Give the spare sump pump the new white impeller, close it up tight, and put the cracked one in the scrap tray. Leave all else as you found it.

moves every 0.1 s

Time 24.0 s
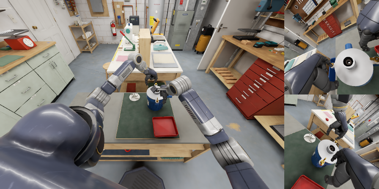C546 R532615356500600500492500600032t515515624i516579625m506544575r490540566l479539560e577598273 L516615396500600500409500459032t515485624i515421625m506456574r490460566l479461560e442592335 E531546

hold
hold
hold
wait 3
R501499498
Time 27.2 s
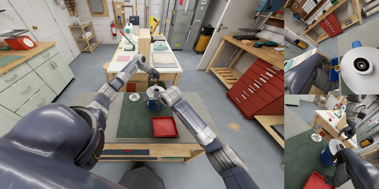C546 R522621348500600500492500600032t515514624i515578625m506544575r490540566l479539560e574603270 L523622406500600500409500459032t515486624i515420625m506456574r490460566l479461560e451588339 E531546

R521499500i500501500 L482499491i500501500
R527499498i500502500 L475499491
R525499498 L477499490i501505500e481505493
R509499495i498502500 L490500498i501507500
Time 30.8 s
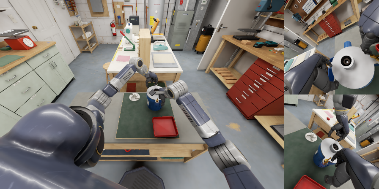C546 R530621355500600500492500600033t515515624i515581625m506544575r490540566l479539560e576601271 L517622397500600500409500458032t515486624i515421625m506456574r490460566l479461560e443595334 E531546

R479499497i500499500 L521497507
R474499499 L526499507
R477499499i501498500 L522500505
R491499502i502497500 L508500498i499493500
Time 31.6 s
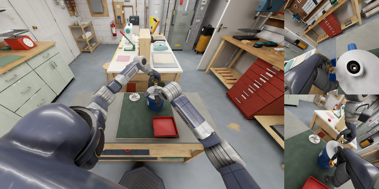C546 R523621352500600500492500600035t515514624i515584625m506544575r490540566l479539560e573602272 L523621402500600500409500459033t515485624i516419625m506456575r490460566l479461560e449590338 E531546

R501500474i500494500 L493499521i499502500
R497500490i499492500 L500499507
R494499506i499495500 L507499493i499503500
R495499508i500499500 L507499491
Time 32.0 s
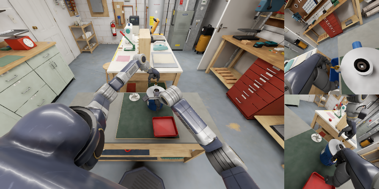C546 R521621348500600500492500600032t515514624i515578625m506544574r490540566l479539560e573603271 L523621406500600500409500459032t515486624i515421625m506456575r490460566l479461560e452588339 E531546

Ri500501500 L503499496
Li500499500
Ri500501500
hold
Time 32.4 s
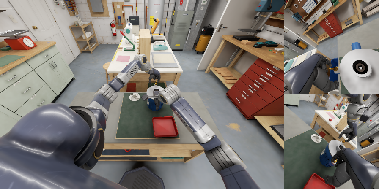C546 R521621349500600500492500600032t515515624i515579625m506544575r490540566l479539560e573603271 L524621405500600500409500458032t515486624i515420625m506456575r490460566l479461560e452589339 E531546

hold
R512499497 L489499496
R523499496 L478499493
R527499497 L474499490i500501500
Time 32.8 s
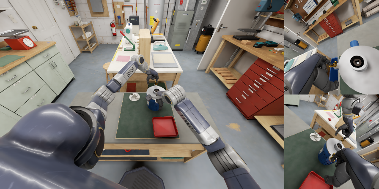C546 R527621348500600500491500600032t515515624i516579625m506544575r490540566l479539560e575604269 L518621404500600501409500458035t515486624i514414625m506456575r490460566l479461560e448590337 E531546

R525499498 L477499490e481505494
R510499495 L490499498i501509500
R493500495 L505499504i501508500
R492500508 L511499495i500502500
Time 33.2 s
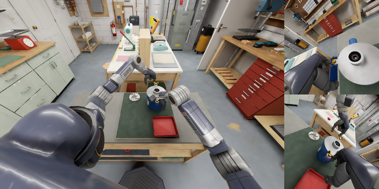C546 R529621348500600500492500600032t515515624i515579625m506544575r490540566l479539560e578605267 L516621404500600500409500458031t515486624i515423625m506456574r490460566l479461560e445590337 E531546

R499500522 L509499480i500499500
R501499525 L508499474
R501499520i499506500 L508500476i501498500
R504500505i499507500e502495502 L501500490i501498500
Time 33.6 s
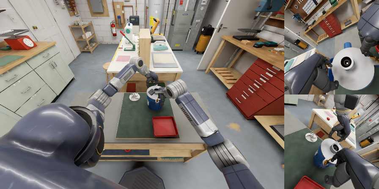C546 R530621357500600500492500600032t515515624i515579625m506544575r490540566l479539560e575600272 L519621395500600500409500458032t515485624i515421625m506456574r490460566l479461560e443594334 E531546

R504499491i500505500 L495500504
R493499490i500500501 L505498509
R479499496 L521498507
R473499499 L526499507i500498500
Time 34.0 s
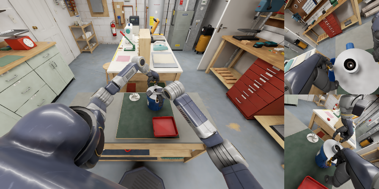C546 R525621355500600500493500600033t515515624i513582626m506544574r490540566l479539560e574601272 L522621399500600500409500458030t515485624i515425625m506456574r490460566l479461560e446593336 E531546

R476499499i502496500 L522499505i499495500
R492499502 L508499498i499494500
R507499502i502495499 L494499492i499495500
R508499491 L490499502i500498500
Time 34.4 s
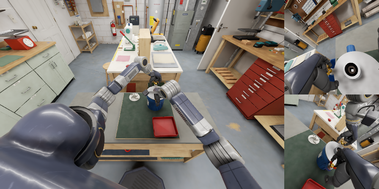C546 R523621355500600500492500600032t515514624i516578625m506544575r490540566l479539560e572600274 L524621399500600500409500458033t515485624i515419625m506456574r490460566l479461560e449592336 E531546

R502499478i500500499 L492499517i500501500
R500500472i499499500 L493498523
R500500474i499495500 L493498520
R497500489i499492500e502500499 L500499506i499502500
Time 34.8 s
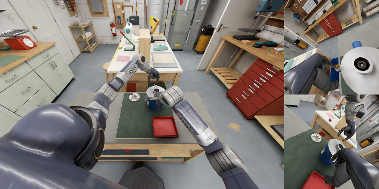C546 R522621346500600500492500600033t515514624i515580625m506544575r490540566l479539560e574605269 L521621408500600500409500459033t515485624i515419625m506456574r490460566l479461560e451588339 E531546

R497499505i500494500 L505499493e500499501
R507499507i500499500 L496499489i500502501e491503498
R520499501i500501500 L482498491
R527499498i500502500 L476499490i500502500
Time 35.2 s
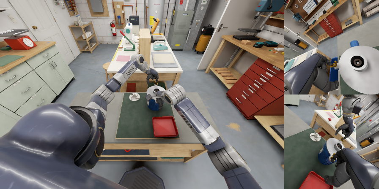C546 R527620348500600500492500600031t515514624i516577625m506544575r490540566l479539560e576603269 L518621404500600501409500458035t515485624i514416626m506456574r490460566l479461560e448589337 E531546

R525499498i499503500 L477500490
R510499495 L490500498i501507499
R493499495 L505499504i501506499
R492500507 L511499494i500501500
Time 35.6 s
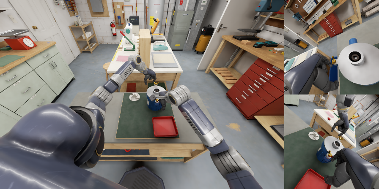C546 R529620348500600500492500600032t515515624i515580625m506544575r490540566l479539560e578605268 L516621404500600500409500458031t515486624i515423625m506456574r490460566l479461560e445591337 E531546

R499500522 L509499480
R501499525 L508499474i500498501
R501499520i500505501 L508499477i501498500
R504500505i500505501 L501500490
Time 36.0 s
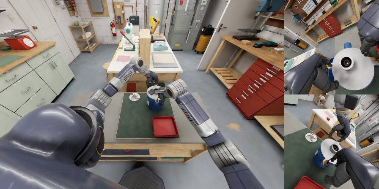C546 R530620357500600500492500600032t515515624i515579625m506544574r490540566l479539560e575600272 L519621395500600500409500458032t515485624i515421625m506456574r490460566l479461560e443594334 E531546

R505500491i500503500 L494500504i501499500
R496500491i501500500 L505499509e507490507
R484499498i500499500 L521498507
R484499501 L526499506
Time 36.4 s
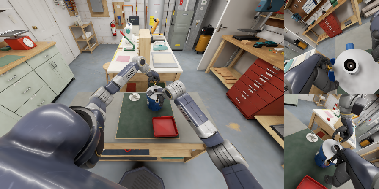C546 R526621355500600500492500600032t515515624i515580626m506544574r490540566l479539560e574601272 L523621399500600500409500459032t515485624i516420625m506456574r490460566l479461560e446592336 E531546

R488499499 L521499505
R492499497 L506499498
R492499497 L493498491
R491499498 L491499499
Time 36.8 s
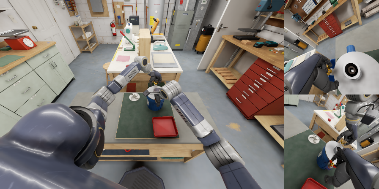C546 R522621355500600500492500600032t515515624i515580626m506544574r490540566l479539560e572601273 L524621399500600500409500458032t515485624i516420625m506456575r490460566l479461560e448591337 E531546

R491498498 L495499512
R495496499 L498499514
R500494500t500504500i500496500e502493504 L498499509
R503490500500502500500t500512500i500488500 L497499506
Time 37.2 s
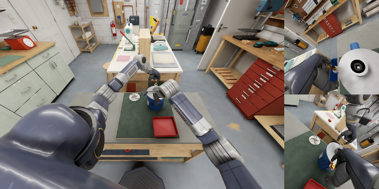C546 R521619355500600500492500600029t515516624i515577626m506544574r490540566l479539560e571599274 L523621404500600500409500458032t515485624i516420625m506456575r490460566l479461560e450589338 E531546

R505487500500504500500i500487500 L496499505
R508490502500508500500t500511500i500491500 L497499506
R512494505500511500500t500502500i500494499 L498498506
R514496507500512500500t500502500 L499496504
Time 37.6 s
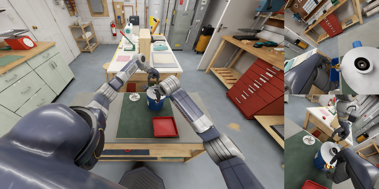C546 R525615357500600500506500600013t515527624i515566625m506544574r490540566l479539560e571596276 L522621408500600500409500459032t515485624i516420625m506456575r490460566l479461560e451588339 E531546

R514498506500512500500t500502499i500495499 L500493500t500496500i499504500
R510499504500510500500t502516496i503483495m500500498r500500498l500501498 L501489498500502500500t500488500i499512500
R506498502501506500500t501504499i501497499m500500499r500500499l500500499 L503487498500504500500
R503498500501503500500t501516495i502486495m500500498r500500498l500500498 L506489499500507500500t500489500i500512500
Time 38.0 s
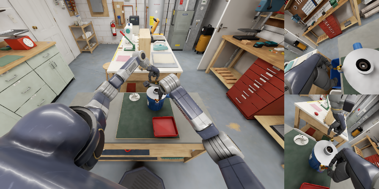C546 R528615360500600500518500598000t516536622i517556623m506544573r490540565l479539559e570595277 L522616408500600500407500462017t515475624i515431626m506456574r490460566l479461560e452585340 E531546

Rt499493502i498510503m500500501r500500501l500500501 L509494499500511500500t500498500i500506500
Ri498509503 L510496500500513500500t500498500i500504500
L510497500500512500500t501498500i501505499
L508498499501509500500t501486496i502515495m500500498r500500498l500500498
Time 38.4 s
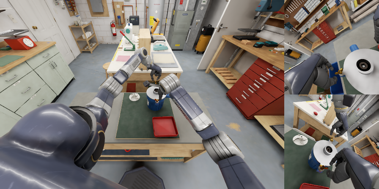C546 R529615360500600500518500598008t515530624i515563625m506544574r490540566l479539560e570595277 L526615408500600500402500479009t515471624i516438625m506456574r490460566l479461560e459580342 E531546

L505499498501506500500t500497499i500504499m500500499r499500500l500501500
L502498498500503500500t501489497i502509497m500500498r500500498l500500499
Lt500506502i499491503m500500501r500500501l500500501
hold
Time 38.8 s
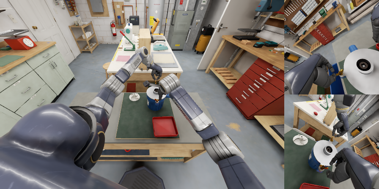C546 R529615360500600500518500598009t515530624i515563625m506544574r490540566l479539560e570595277 L527615408500600500401500483001t516465623i516442624m506456573r490460565l479461559e462578343 E531546

Lt499507502i498491502
hold
hold
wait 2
R500500499500495500500t500502500i500499500 Lt500498500i500502500
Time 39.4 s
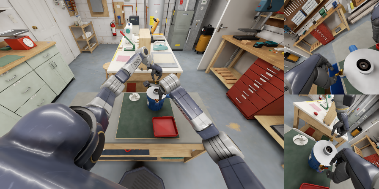C546 R529615360500600500518500598009t515530624i515563625m506544574r490540566l479539560e570595277 L527615408500600500401500483009t515470624i515436625m506456574r490460566l478461560e462578342 E531546

R500501499500490500500t500504499i500496499m500500499l500500499 L500500498t500496499i500503499r500500499
R501503500500488500500t500502500i500499500m500499500l501500500 L500502498500496500500t500498500i500501500r499500500
R500505500500487500500t500502500i500497500l501500500 L500505498500492500500t500497500i500502500r500500499
R500509499500491500500t501505499i501494498m500500498r500500498l500500498 L499508498500493500500t501494499i501505499m500500498r500499498l500500498
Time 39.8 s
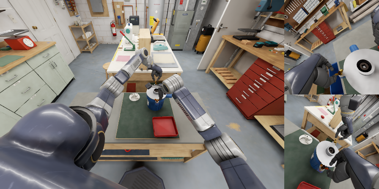C546 R528616360500600500501500600005t515532624i515561625m506543574r490540566l479539559e572596276 L527617408500600500403500478005t515467624i515438625m506456574r490460566l478461560e460580342 E531546

R500511499t500500501i500499500m500501500r499500500l499500500 L499510498501495500500t500501500i500500501m500500501r500500501l501500500
R500509499i500503501m500500501r500500501l500500501 L500510498m500500501r500500501
R500506499 L500507498500499500500i499497501m500500501l500500501
R500503498 L500504498e501497501
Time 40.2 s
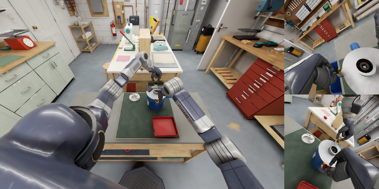C546 R529620360500600500499500600005t515532625i516561626m506543574r490540566l479539560e572598275 L527621408500600500404500473005t515468624i515439626m506456574r490460566l479461559e459584341 E531546

hold
hold
Rt500506500i500495500 Lt500497500i501505500
Rt500507500i500494500 Lt500496500
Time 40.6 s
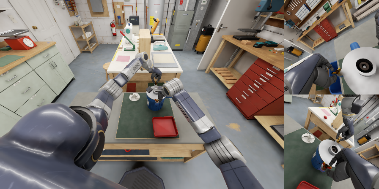C546 R528621360500600500499500600004t515533625i516561626m506543575r490540566l479539560e572598274 L527621408500600500404500473005t515468624i515439626m506456574r490460566l478461560e458583341 E531546

Rt500507500i500494500 Li501506500
Rt500506500i501494500 Lt500496501i500506500
Rt500503499i501496499 Li500506500
Rt500507497i501492497m500500498r500500498l500500499 Lt500496500
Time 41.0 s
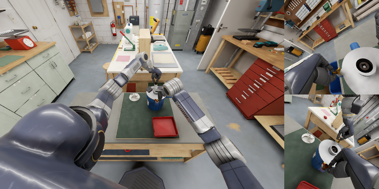C546 R528621360500600500499500600000t515539625i516555627m506543575r490540566l479539560e572598274 L527621408500600500404500473000t515463625i516446626m506456574r490460566l478461560e458583341 E531546

Rt501511495i502488495m500500497r500500497l500500497 Lt500495499
Rt502514495i502490496m500500497l501500497 Lt500493498i501506498
Rt501515495i501492496m500500497r500500497 Lt501489497i502510497m500500497r500500497l501499498
Rt501513495i501492496m500500497r500500497l501501497 Lt501486495i502513495
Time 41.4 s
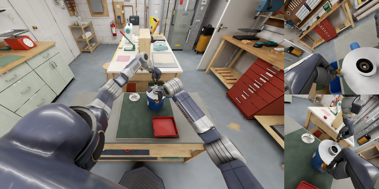C546 R528621360500600500499500600000t516538625i517552626m506543571r490540563l479539557e572598274 L527621408500600500404500473000t515463625i517448626m506456574r490460565l478461559e458583341 E531546

Ri502492496m500500497r500500497 Lm500500497r500500497l501499497
Lm500500497r500500497
Ri502492496m500500497r500500497l500500498 Lt501488496m500500497r500500497l500500498
Lm500500497r500500497l500500498
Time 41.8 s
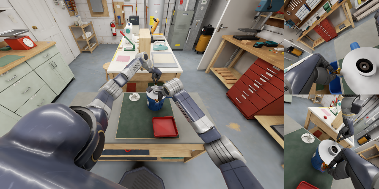C546 R528621360500600500499500600000t516538624i517552626m506543568r491540560l479540554e572598274 L527622408500600500404500473000t515462624i516448626m506456569r490460561l479460556e458583341 E531546

Ri501492496m500500497r500501497l500500498
Lm500500497r500499497l500499498
Rt501513496i501492496m500501497l500501498
Ri501492496r499501499
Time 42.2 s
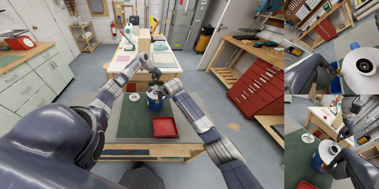C546 R528621360500600500499500600000t516538624i517552626m506544564r491541557l479541552e572598274 L527622408500600500404500473000t515462625i516448626m506456566r490459558l478459553e458583341 E531546

L500498497m500500497r500499498l500499498
hold
Ri501492496m500501499r500502499l500501500
Lm500499499r499499499l500500499
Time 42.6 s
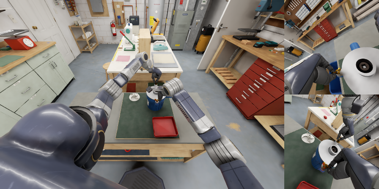C546 R528621360500600500499500600000t516538625i517552626m506545563r490542556l478542551e572598274 L527621408500600500404500473000t515462624i516448626m506456563r490458556l478458552e458583341 E531546

hold
R500498498 L499497498
R500496498 L499495498
R500493498 L500493498
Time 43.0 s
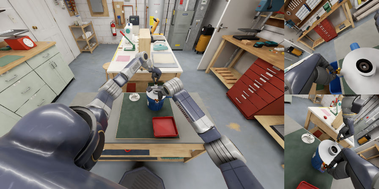C546 R528620360500600500499500600000t516538625i517552626m506545562r490543556l478542551e572598274 L527621408500600500404500473000t515461625i516448626m506455563r490458556l478458551e458583341 E531546

R501491498 L500491498
R501491500500501500500 L500491496
R501495504500504500500 L500494492
R501498509501508500500 L500498487500499500500
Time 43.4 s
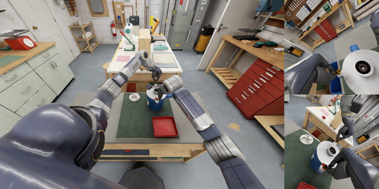C546 R528618362500600500503500600000t515538625i517551625m506545562r490543556l478542551e571596276 L527618407500600500404500473000t514461624i516448626m506455563r490458556l478458551e457583341 E531546

R502499514501511500500 L500499483
R501499514500511500500 L501499483500499500500
R501498511500509500500 L501499486500499500500
R501499506500505500500 L500499491500499500500t503488496r500499500
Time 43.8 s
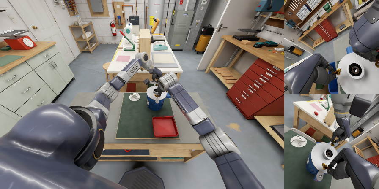C546 R529618368500600499517501598000t515538625i517551625m506545562r490543556l478542551e567593279 L527618401500600500404500471000t514461624i516448626m506455563r490458556l478458551e453587339 E531546

R501499502501502500500 L500498495
R501499499t502514495i501493496
hold
Rt503515495
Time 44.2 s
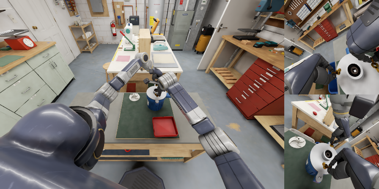C546 R529617368500600500518500598000t515540624i516554625m506545562r490543556l478542551e566592280 L527618400500600500404500471000t515462624i516448626m506455563r490457556l478458551e452587339 E531546

Rt503512496i502490496
hold
hold
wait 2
L501500499
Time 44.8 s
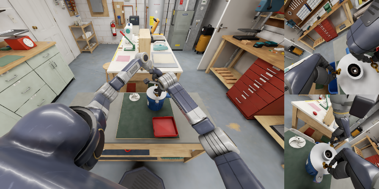C546 R529617368500600500518500598000t516541624i517555626m506545562r490543556l478542551e566592280 L527618400500600500404500471000t515462625i516448626m506455563r490457556l478458551e452587339 E531546

hold
hold
hold
R500501498 L500500498
R500502498 L500501498
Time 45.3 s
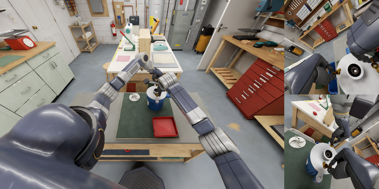C546 R529618368500600500518500598000t516541624i517555626m506545562r490543556l478542551e566592280 L527618400500600500404500471000t515462624i516448626m506455563r490457556l478458551e453587339 E531546

R501504498 L500504498
R501505498t502510497i501488495 L500505498
R501506498 L500506499
R500505497 L500505499
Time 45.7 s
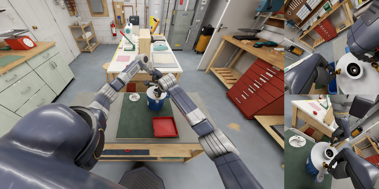C546 R529620368500600500518500598000t515540624i516554625m506545562r490543556l478542551e567594279 L527621400500600500404500471000t515462625i516448626m506455563r490457556l478458551e453589339 E531546

R500504497 L501504498
R500503498t502508497i502491497 L501502498t502491497i502509497
Rt501503499i501497499 Lt501497499i501503499
Rt500499500i500501500 L500499498t500501500i500499500
